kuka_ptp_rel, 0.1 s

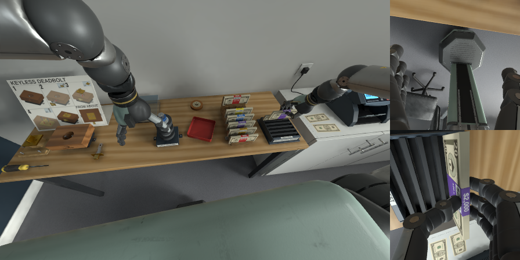R joints -34 104 11 90 -46 7 105, 522 -611 138, 35 -3 -94, 94 -6 35, 5, tips 0 0 141, 23 23 149, 0 23 149, -23 23 150. L joints 124 32 -100 127 -79 28 -84, 397 107 312, 0 0 -100, 0 -100 0, 126, tips 0 76 145, 23 -74 147, 0 -74 147, -23 -74 147. Torso joints 761. Base. Camera 126 -15 677, 57 -10 -82, -18 -98 0

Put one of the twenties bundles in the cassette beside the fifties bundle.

R: PTP_REL {A1 -0.23, A2 -0.84, A3 -0.20, A4 0.40, A5 1.11, A6 -1.11, A7 -0.40}
R: GRIP(0.0)
L: PTP_REL {A1 -0.03, A2 0.03, A3 -0.05, A4 -0.04, A5 0.00, A6 -0.03, A7 -0.09}
